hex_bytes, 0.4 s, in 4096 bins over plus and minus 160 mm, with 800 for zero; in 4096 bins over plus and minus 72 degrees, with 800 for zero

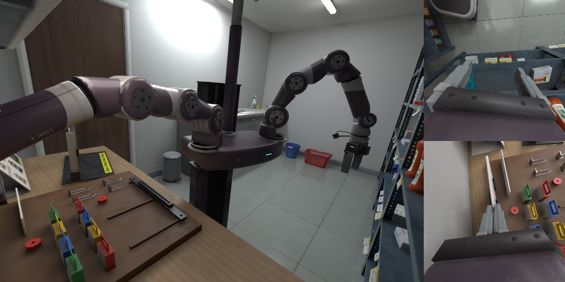R -436 265 311, -52 71 48, 68 -1 73, 6. L 654 314 800, 0 100 0, 84 0 54, 94. Base. Camera 438, 2 28 96, 100 -7 0

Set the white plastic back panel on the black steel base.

93C80F6C1809802818FFF800800800800800800000800800800
